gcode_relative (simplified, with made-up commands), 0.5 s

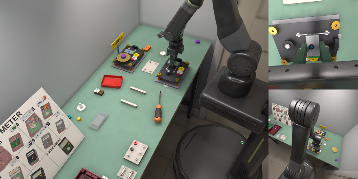R 400 -12 75, 0 0 -100, 17 -99 0, 29. Base. Camera -84 889 947, 45 -51 -73, -79 -61 -5

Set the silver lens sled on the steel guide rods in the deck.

G91 G1 X-0.3 Y-0.1 Z-12.9 A0.0 B0.0 C0.0 S22.8
